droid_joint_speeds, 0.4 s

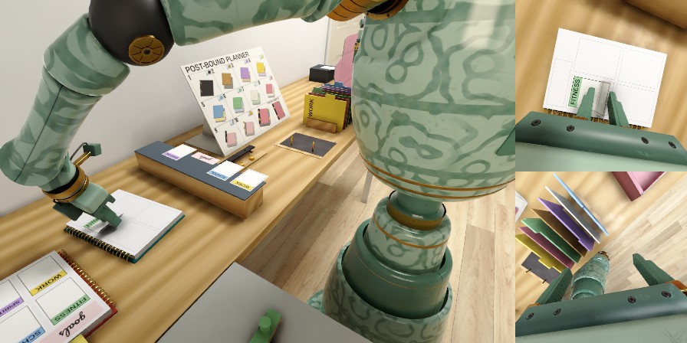R joints 99 47 -103 104 -119 95 -152, 465 -232 998, 0 0 -100, 0 -100 0, 110. L joints -16 85 -33 54 -41 61 41, 231 676 817, 26 -28 -92, -78 -62 -3, 24. Torso joints 372. Base. Camera -337 580 1232, 77 -35 -53, -42 -91 -1

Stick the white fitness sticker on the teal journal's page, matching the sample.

[0.00, 0.00, 0.00, 0.00, 0.00, 0.00, 0.00, 0.00, 0.49, -0.17, -0.26, -0.27, -0.44, 0.35, 0.03, 0.78, 0.000, 0.000, 0.000, 0.000]
